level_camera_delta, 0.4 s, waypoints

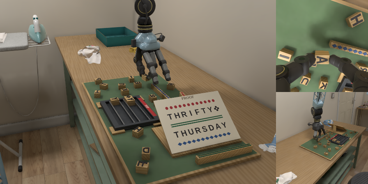R 36 406 1086, 3 100 -4, 56 -5 -83, 26, tips 0 -25 176, 30 111 168, 0 24 178, -30 109 169. Camera 484, 0 41 91, 100 -1 0

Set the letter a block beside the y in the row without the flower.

R466491430500450501485t500505498i500492505m500493498r500494503
